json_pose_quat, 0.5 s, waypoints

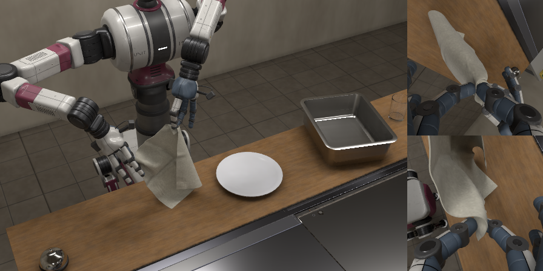R 516 -266 170, 16 50 -85, 96 -28 1, 0, tips 0 -6 144, 23 78 145, 0 8 149, -23 78 145. L 527 -115 267, 26 -44 -86, 57 -65 50, 0, tips 0 10 144, 23 -78 145, 0 -7 144, -23 -78 145. Camera 1728 -638 1231, -70 36 -61, 47 89 -1
{"right": {"position": [0.516, -0.266, 0.170], "rotation": [0.158, -0.768, -0.580, -0.221], "gripper": 0.000, "thumb": [0.000, -0.006, 0.144], "index": [0.023, 0.078, 0.145], "middle": [0.000, 0.008, 0.149], "ring": [-0.023, 0.078, 0.145]}, "left": {"position": [0.527, -0.115, 0.267], "rotation": [0.260, 0.907, 0.327, 0.050], "gripper": 0.000, "thumb": [0.000, 0.010, 0.144], "index": [0.023, -0.078, 0.145], "middle": [0.000, -0.007, 0.144], "ring": [-0.023, -0.078, 0.145]}}

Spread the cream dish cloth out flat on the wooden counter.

{"right": {"position": [0.447, -0.296, 0.228], "rotation": [0.116, -0.740, -0.648, -0.138], "thumb": [0.000, 0.019, 0.129], "index": [0.023, 0.078, 0.144], "middle": [0.000, -0.035, 0.118]}, "left": {"position": [0.449, -0.105, 0.257], "rotation": [0.303, 0.758, 0.571, -0.087], "thumb": [0.000, -0.012, 0.131], "index": [0.023, -0.079, 0.145], "middle": [0.000, 0.025, 0.124]}}
